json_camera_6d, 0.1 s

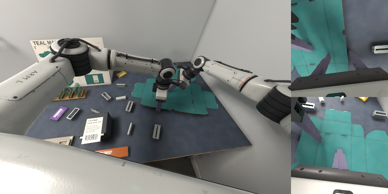R 148 -49 666, -48 43 77, 23 -78 58, 0. L 82 37 587, 1 56 83, -17 82 -55, 76. Base. Head 12 52. Camera 513, 0 -62 -79
{"right": {"position": [0.148, -0.049, 0.666], "rotation": [-0.847, -0.458, -0.271, 0.234, -0.779, 0.582], "gripper": 0.000}, "left": {"position": [0.082, 0.037, 0.587], "rotation": [0.985, 0.138, -0.106, -0.174, 0.817, -0.550], "gripper": 0.076}, "base": [0.000, 0.000, 0.000], "head": [0.209, 0.909]}

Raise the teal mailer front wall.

{"right": {"position": [0.150, -0.028, 0.679], "rotation": [-0.858, -0.451, -0.246, 0.228, -0.763, 0.605], "gripper": 0.000}, "left": {"position": [0.085, 0.023, 0.594], "rotation": [0.985, 0.138, -0.105, -0.173, 0.817, -0.550], "gripper": 0.076}, "base": [0.000, 0.000, 0.000], "head": [0.207, 0.907]}
